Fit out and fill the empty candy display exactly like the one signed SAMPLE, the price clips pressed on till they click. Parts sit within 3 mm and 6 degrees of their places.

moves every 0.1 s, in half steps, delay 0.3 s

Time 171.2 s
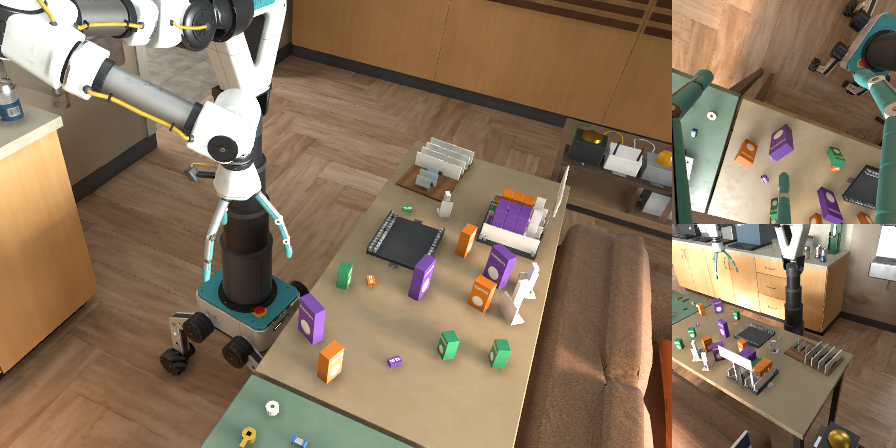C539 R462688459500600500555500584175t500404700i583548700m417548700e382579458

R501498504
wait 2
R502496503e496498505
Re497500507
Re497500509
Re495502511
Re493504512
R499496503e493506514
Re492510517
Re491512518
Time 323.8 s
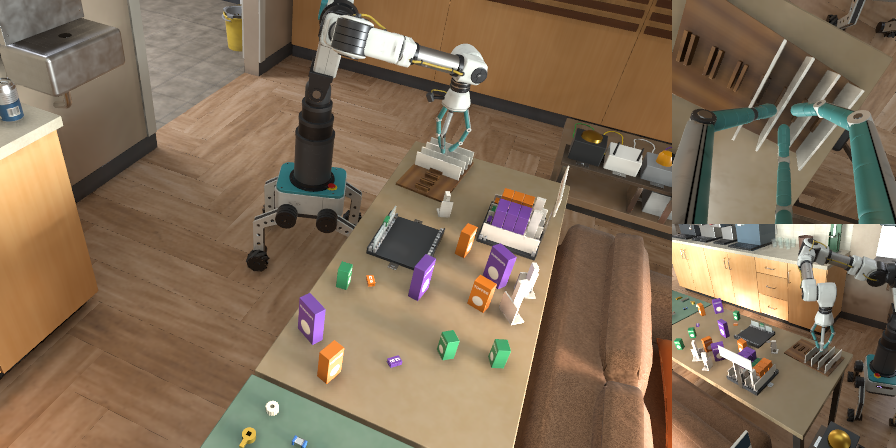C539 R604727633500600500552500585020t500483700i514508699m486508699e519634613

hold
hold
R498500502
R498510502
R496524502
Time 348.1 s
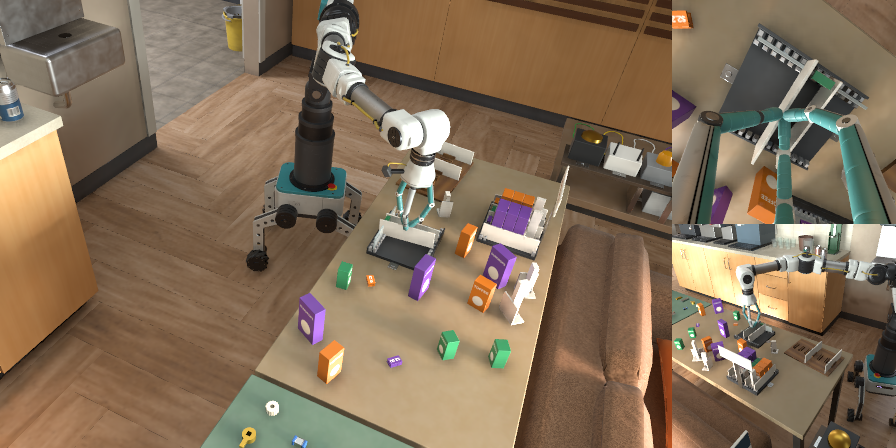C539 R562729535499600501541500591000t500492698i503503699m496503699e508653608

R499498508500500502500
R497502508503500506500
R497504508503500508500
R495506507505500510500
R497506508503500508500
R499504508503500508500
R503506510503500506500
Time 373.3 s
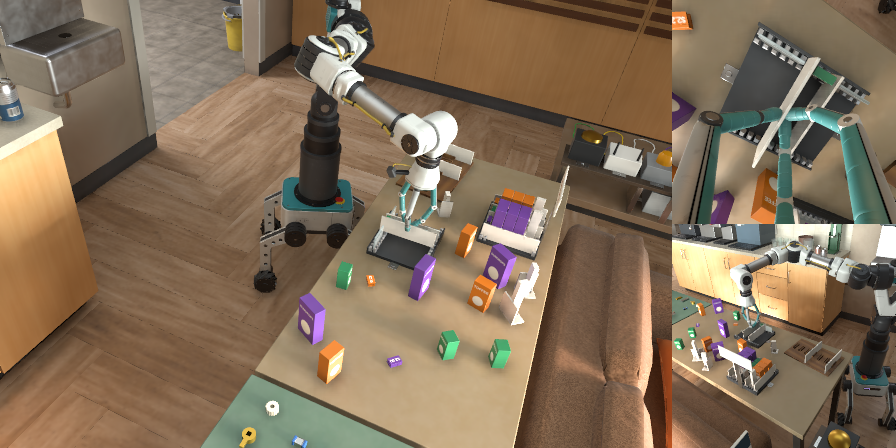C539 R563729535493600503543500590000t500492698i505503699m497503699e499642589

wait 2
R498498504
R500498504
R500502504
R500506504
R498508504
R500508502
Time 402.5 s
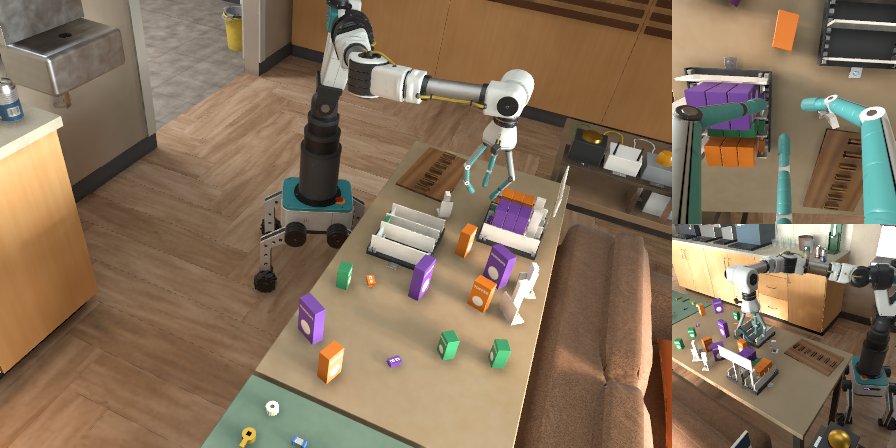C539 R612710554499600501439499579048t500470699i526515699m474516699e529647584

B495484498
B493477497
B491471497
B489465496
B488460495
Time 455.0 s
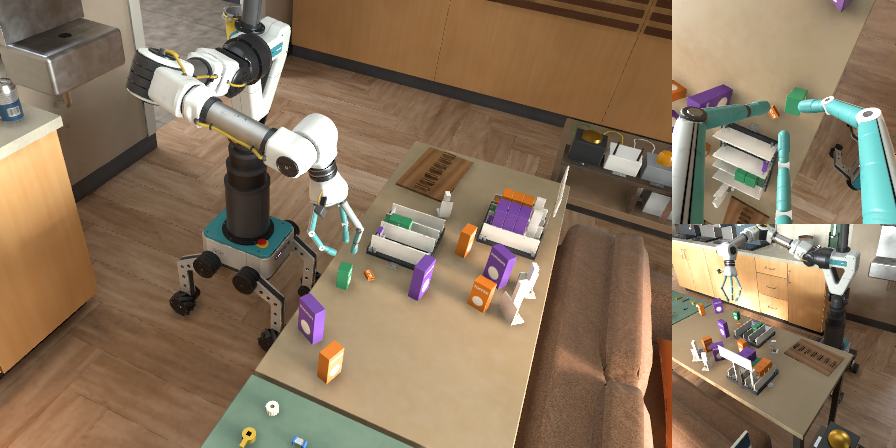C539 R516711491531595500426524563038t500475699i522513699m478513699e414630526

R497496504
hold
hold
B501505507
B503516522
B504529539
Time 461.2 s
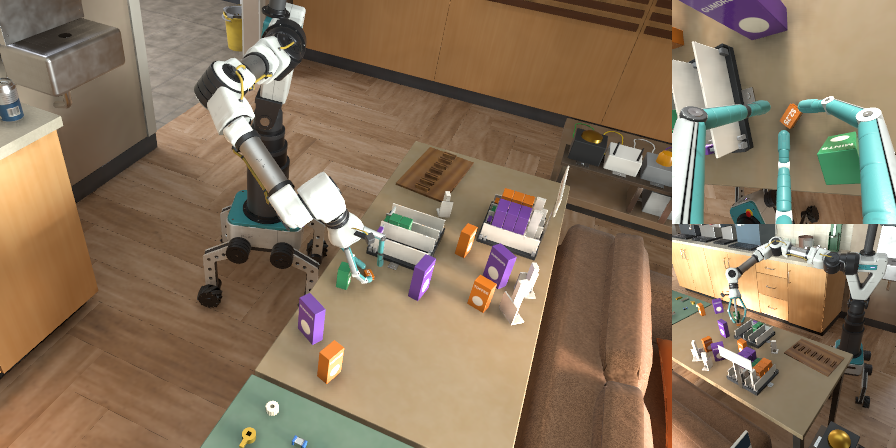C539 R536741504547587516418550473038t500475699i522513699m478513699e442649555

hold
Rt500502500i498499500m502499500
Rt500504500i496498500m504498500
Rt500504500
Rt500504500i496498500m503498500
Rt500504500i501500500m499500500
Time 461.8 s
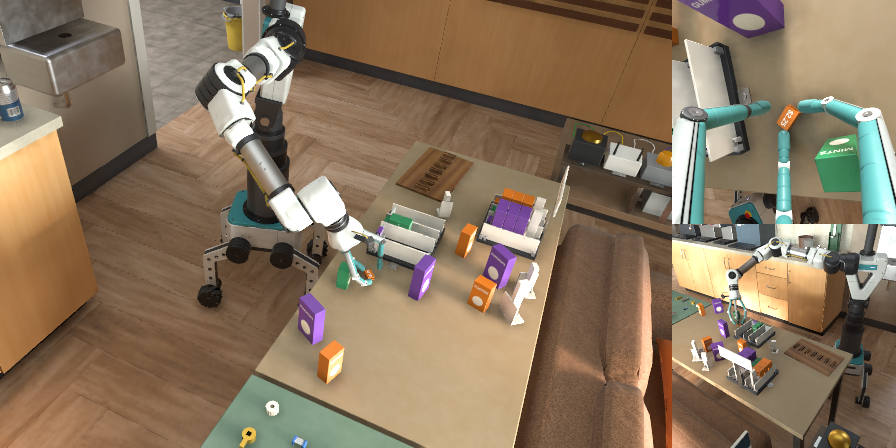C539 R537742503547587516418550473034t500477699i520512699m480512699e442649555

Rt500504500
Rt500504500i501501500
Rt500504500
Rt500504500
Rt500504500
Rt500504500
Rt500504500
Rt500504500
Rt500504500
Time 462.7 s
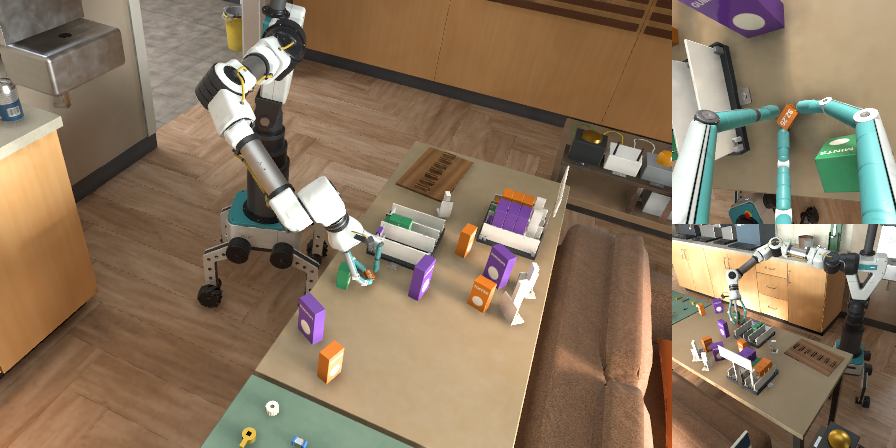C539 R537742503547587516418550473025t500490699i520512699m480511699e442649555

Rt500504500
Rt500504500
Rt500501499i496498499m504499499
Rt500505498i491495498m510495498
R498494504i490494497m510495497
R498482504502506500500t500505498i490495497m510495497
R498466504506516499500t500505498i488495496m512496496
R496438504518542500500i487496496
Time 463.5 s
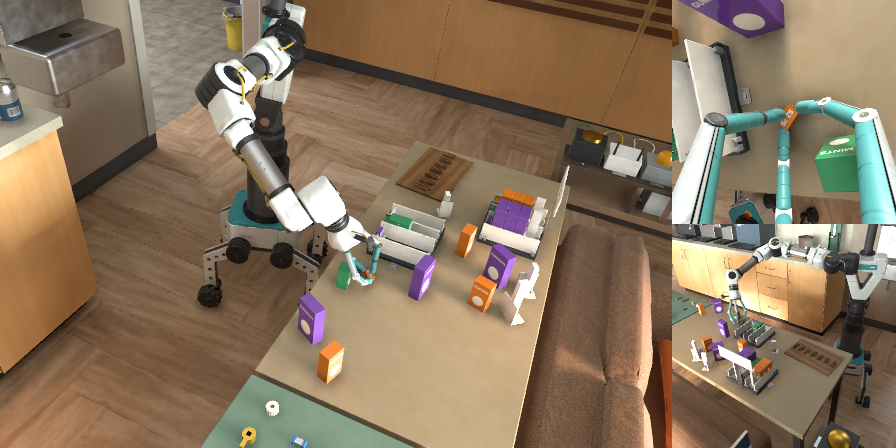C539 R537742503547587516418550473016t500498698i519510699m482509699e442649555

R497416506528570501500m513496496
R497402514540594502500t500502499i487497496
R503398526546606501500m513497496
R506406542552612497500i486497496
R510418557554614495500
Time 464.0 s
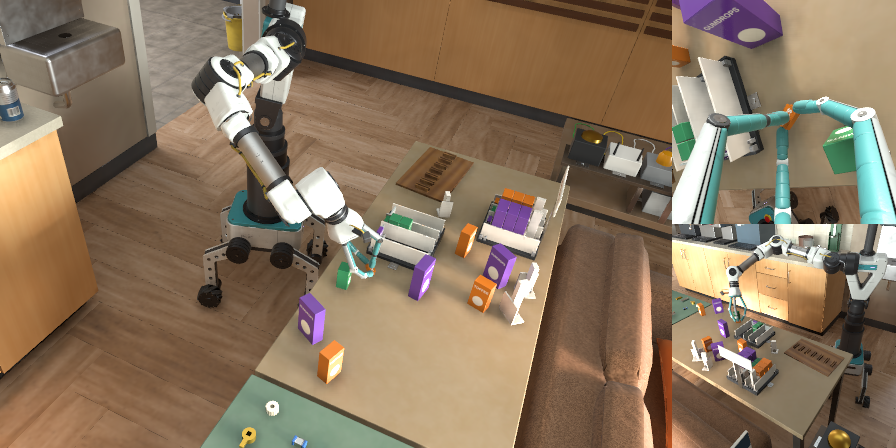C539 R537733504550585513414551498014t500501697i518508699m482508699e438642558

R513436569557614490500
R516450579559612488500t500501500
R519466585561610486500i486498496m514498496
R521478586563610484500
R521484588564608479500
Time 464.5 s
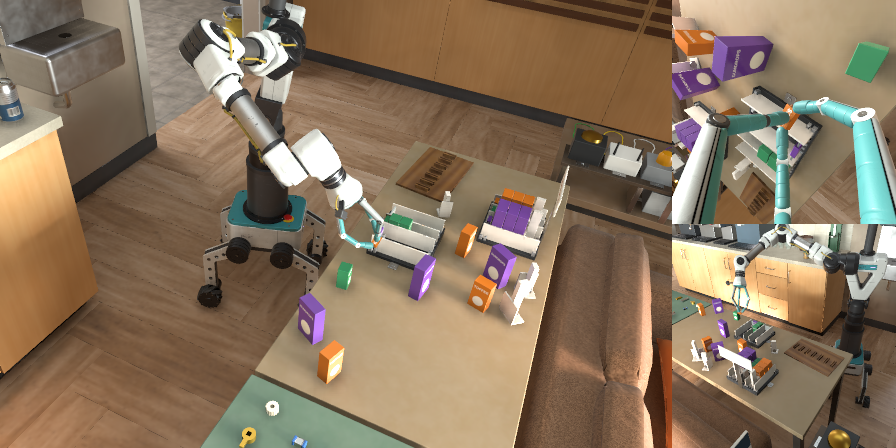C539 R539718510557582502436542565014t500501697i518508699m482508698e433626566

R519488589566608477500
R517490589568606473500m513499497
R517492589569604471500
R519492589569602469500m514499497
R521494590571600467500m515498496
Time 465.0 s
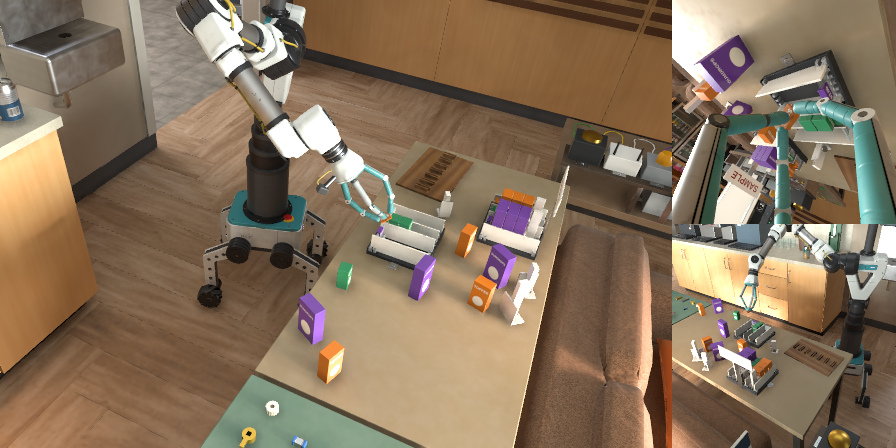C539 R544713527564576490510505599014t500501697i518509699m482508699e430610578

R521498592573598463500
R519508593572594461500t500500501i486499496
R516520583567584463500
R513530569559574466500m514497496e465608455
R514538559553566469500e504570457
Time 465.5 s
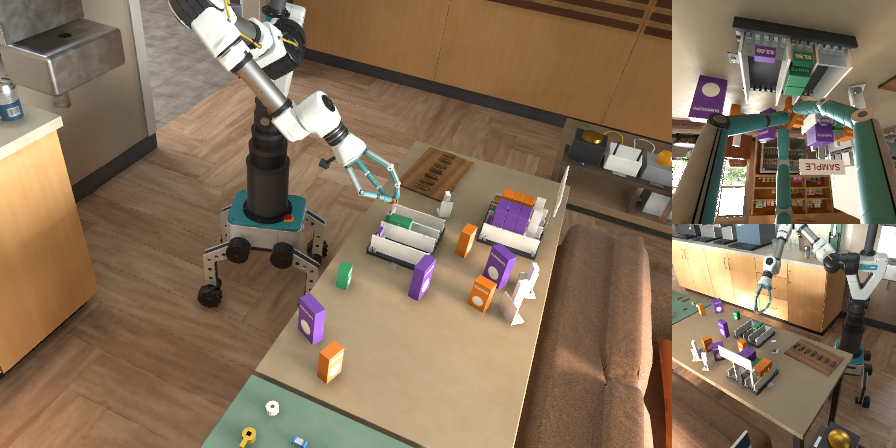C539 R549712543569569479564455562015t500501697i518509699m482509699e422615579

R511556549555566464500e523564453
R510574541558568460500e525584445
R505576530551556465500
R504564518536540474500
R501540510521522486500t500499500m515498496
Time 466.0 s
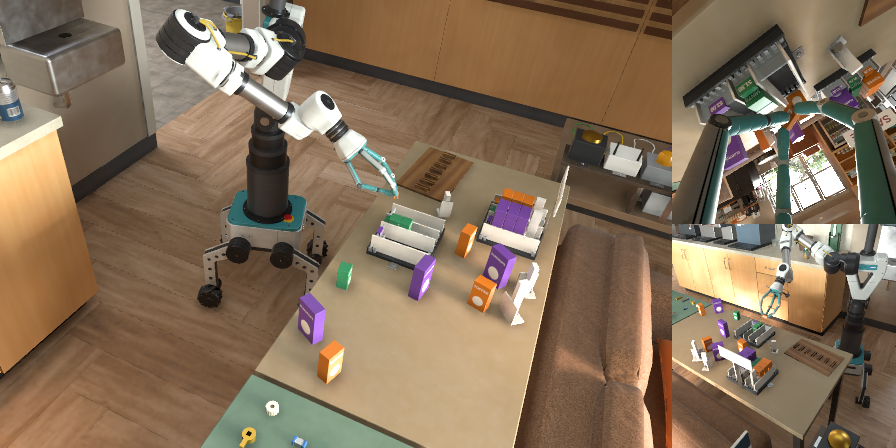C539 R551719555572563469567426504015t500501698i518510699m482509699e420631570

hold
hold
hold
R498498502
hold
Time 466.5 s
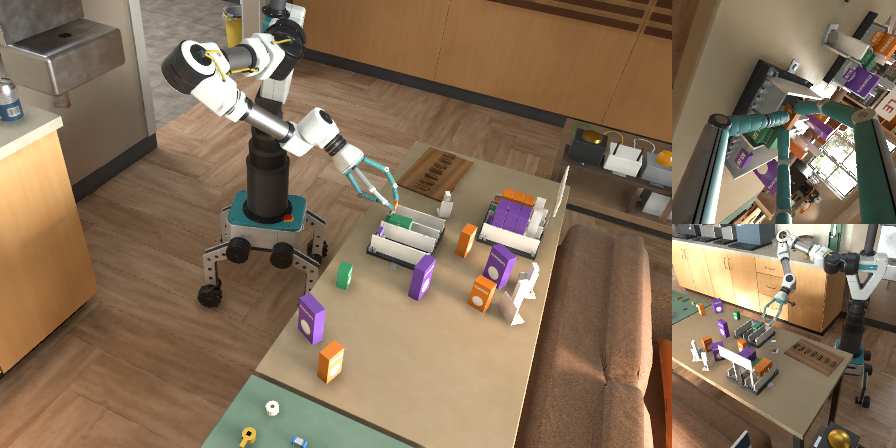C539 R552729557573559466553419475014t500500698i518510699m482509699e422642565

hold
R500496500503500506500
R500492500505498514500
R502490500508498519500e534434503
R502490500508498523500e541420504
R502494502508498517500i486499497e539438504
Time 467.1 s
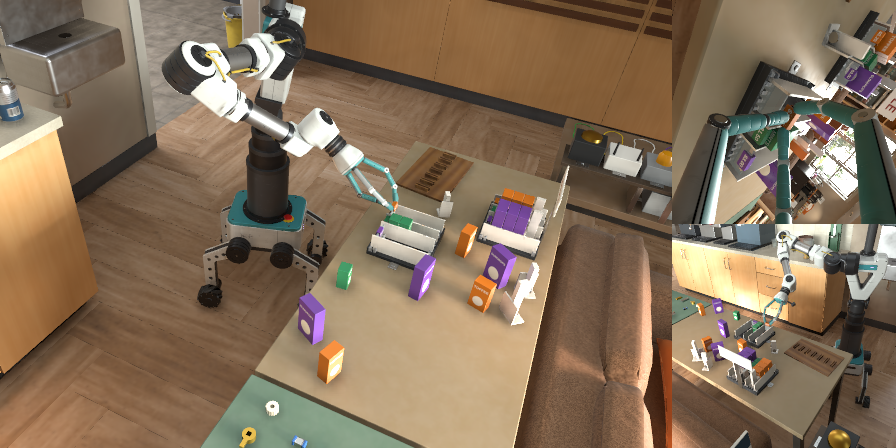C539 R552729557572561466555421473014t500500698i518510699m482509699e423641565

R500502504
R500506504
R498508502t500504498i488493496m511494496
R498506502
R498504502i488494496
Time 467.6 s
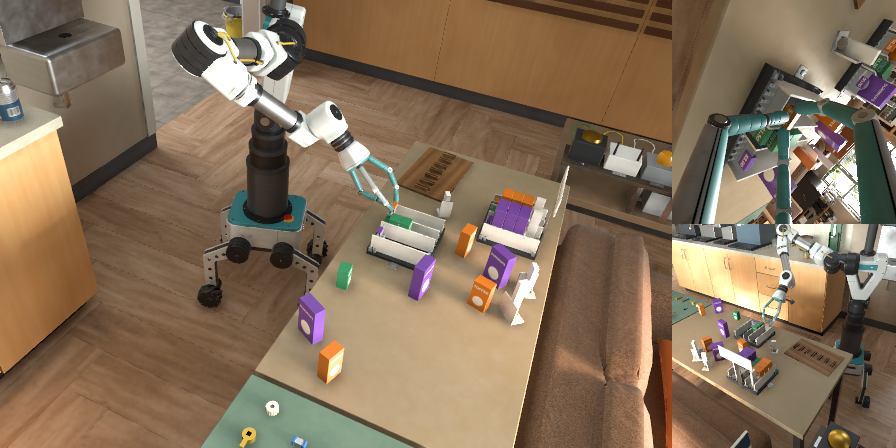C539 R552730557565570470563428471015t500500698i518511699m482509699e429630566

R498504502t500502499i488497497m512497497
Ri490498497m510498497
R498502502t500501500i496499499m504499499
Rt500499500i501500500m499500500
Ri501500500m499501500
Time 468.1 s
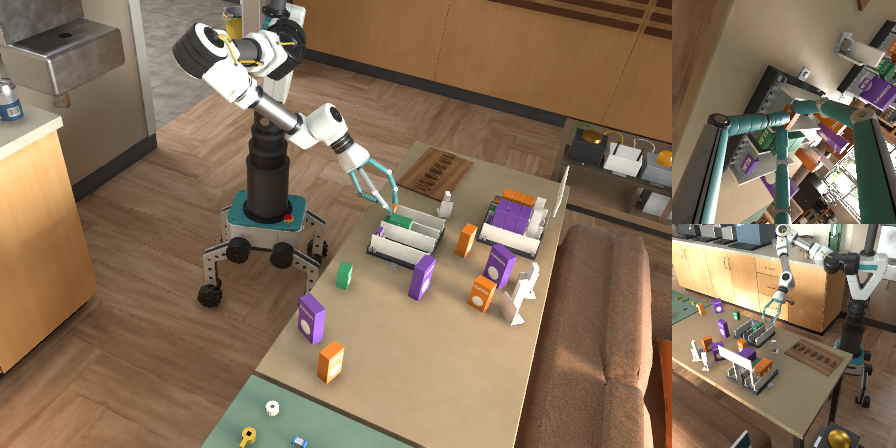C539 R552731557565570470563428471014t500501697i518508699m482507699e429631565

Rt500498500i501501500m499501500
Rt500497500i502501500m498501500
hold
Rt500498500m499501500
R500496502500500502500t500498500i499500500
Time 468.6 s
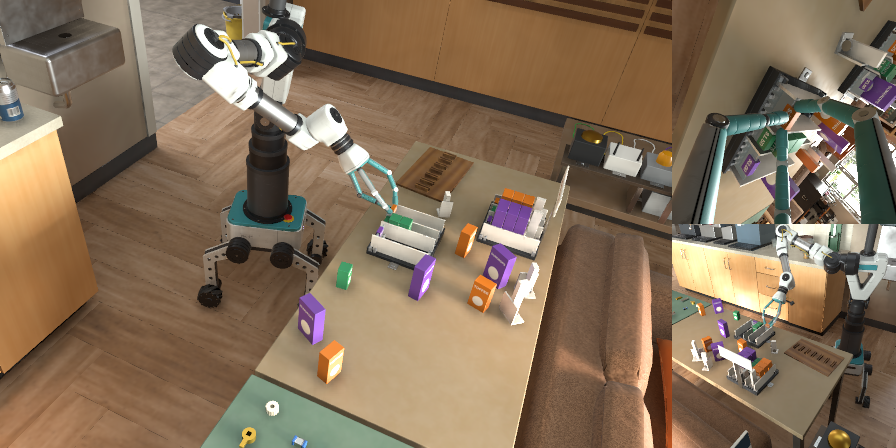C539 R552732557565570470563428471018t500498697i521510699m480509699e429632565

R502488500503500508500
R504478498506502516500t500492502i498501500m502502500
R506474497510502523500i493498501m507499501
R508476499513502529500t500495502i490496500m510496501
R508484503513500525500i499500500m501500500
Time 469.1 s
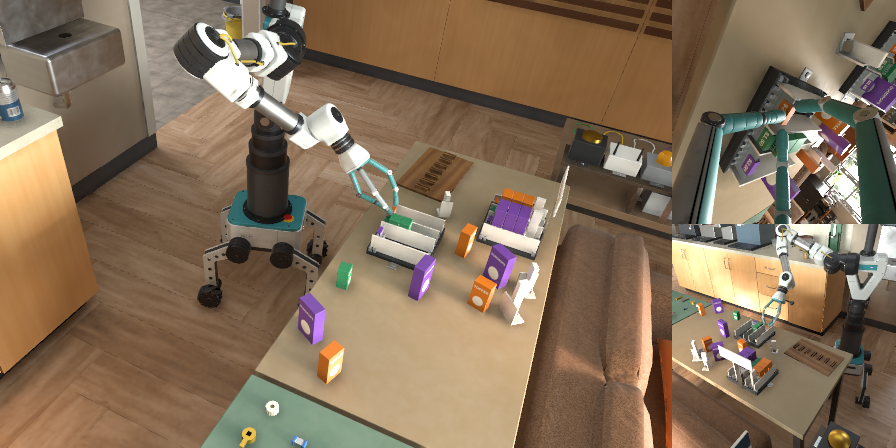C539 R552731556563572471566431470022t500494697i520510699m479510699e431629566

R507490505508500515500t500505499i495498498m504498498
Rt500499500i498499500m502499500
Rt500501500i497498500m503498500
Rt500504499i494496498m507496498
Rt500509497i489494496m511493496
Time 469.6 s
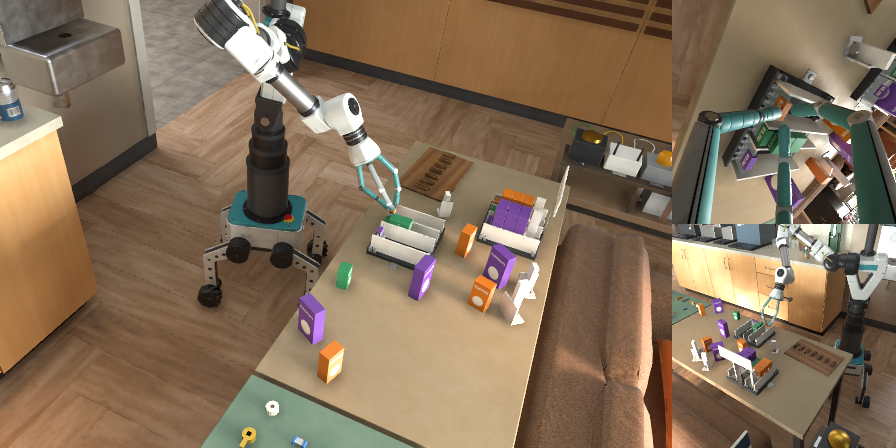C539 R553729557552582476574443465012t500491699i512507699m487507699e442614570

Rt500498501i501500501m499500501
R500502502t500494502i504502503m496502503
R502508502i504502502m496502502
R502516502
R500520502t500499500
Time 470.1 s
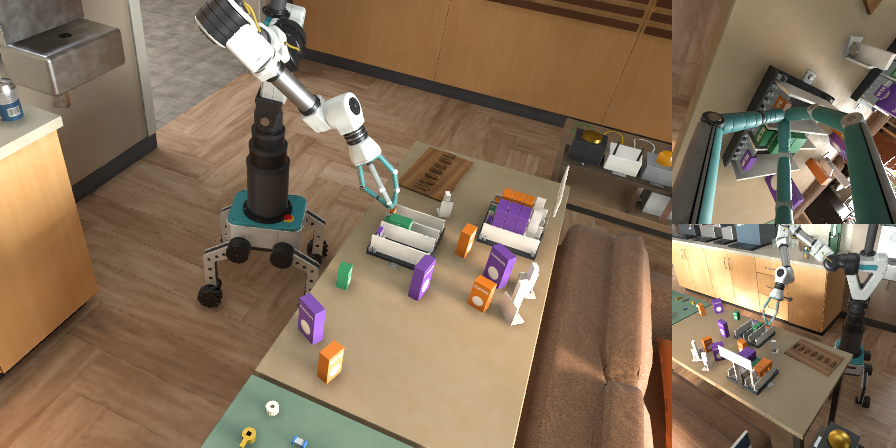C539 R553729557552582476574443465007t500491699i509505699m491505699e442614569

R498522502
R496526502
R498524502i500496500m500496500
Ri500494500m500494500
R498510502i500492500m500492500
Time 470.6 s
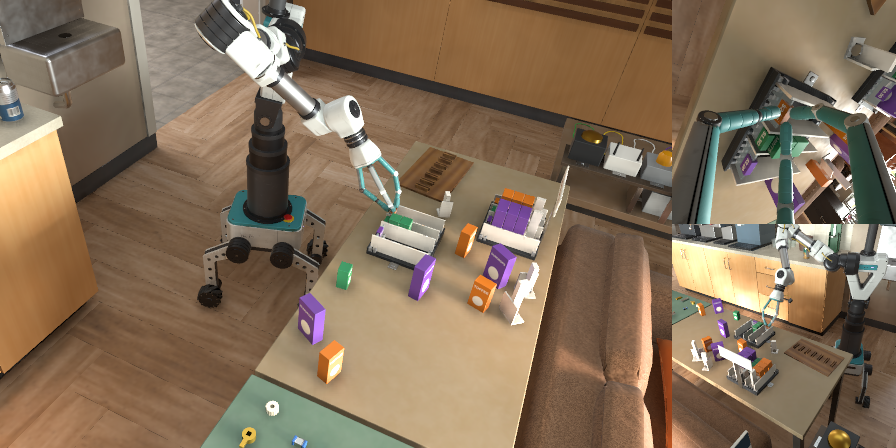C539 R553731557552581475574442466014t500488700i510510699m490510699e442617567

R500498500i500491500m500491500
R500490500i500490500m500490500
R502486500i500490500m500490500
R500482502i500491500m500492500
R498480502
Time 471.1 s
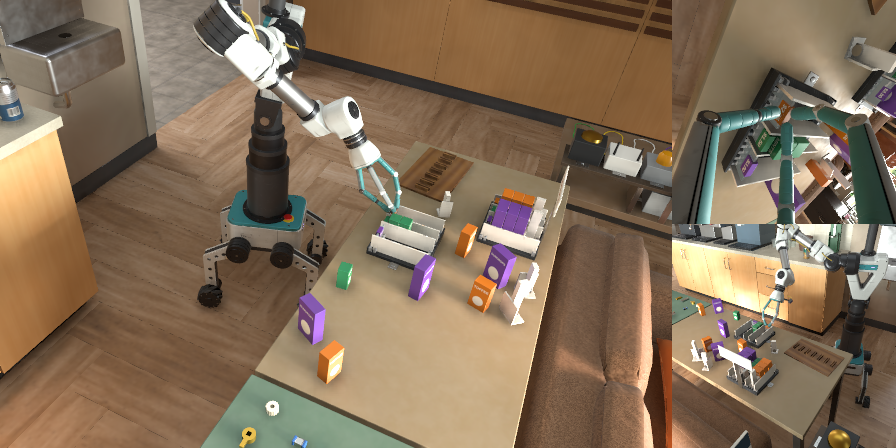C539 R554731557553581475574442466012t500488700i510508700m490508700e442617567

Ri500497500
R498486502i500503500m500503500
Ri500506500m500505500
Rm500505500
R498496502i500503500
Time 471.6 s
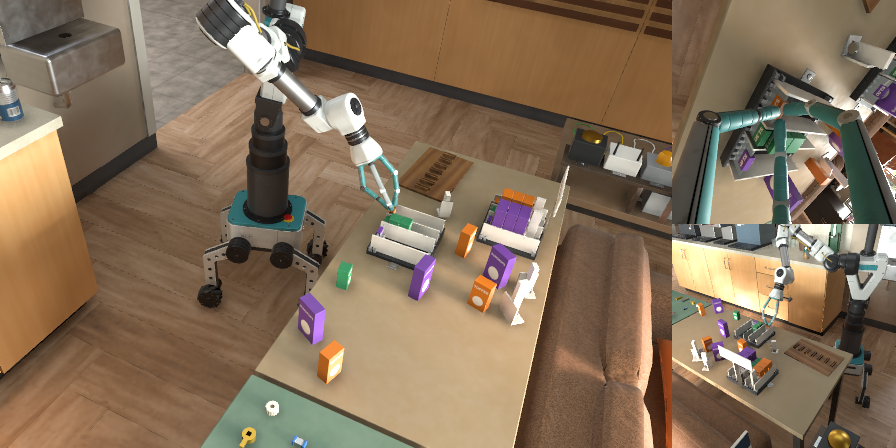C539 R554728556552582476574443465009t500488700i510499700m490500700e443614569

hold
R498494504t500498500i502501500m498501500
R498480504t500493500i507504500m493504500
R498460502t500488500i511507500m489507500
R493426493t500484500i514508500m486508500
R486398481i510506500
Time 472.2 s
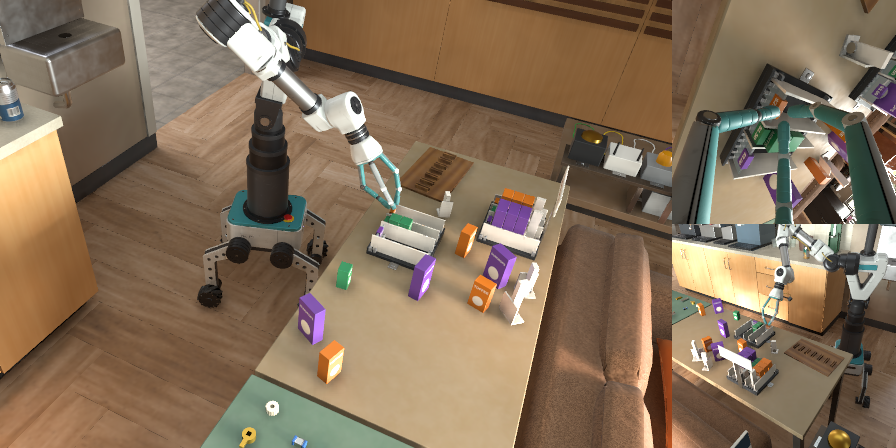C539 R554728557552582476574443465016t500485700i512507700m488507700e443612570

R481404470
R478428464
R483462470
hold
hold
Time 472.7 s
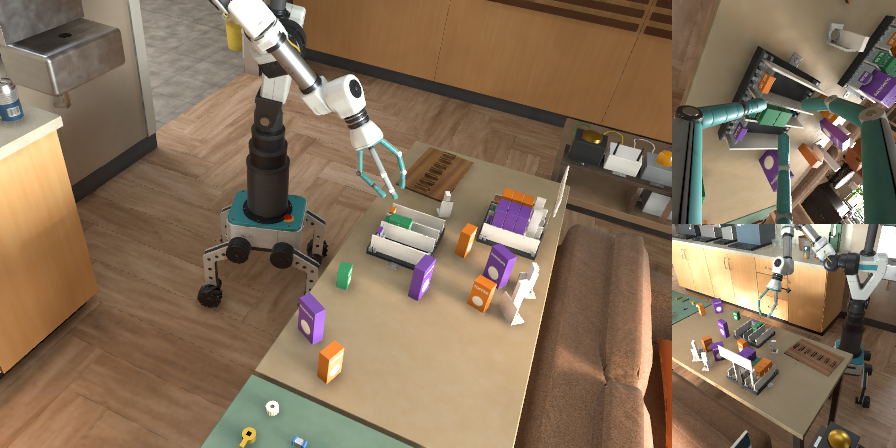C539 R551713553552582475574443465048t500469700i526515700m474515700e443595586

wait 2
R498496502
hold
R502494502498498498500
R516486498494490497500
R536474494487476493500
R559460490479458490500
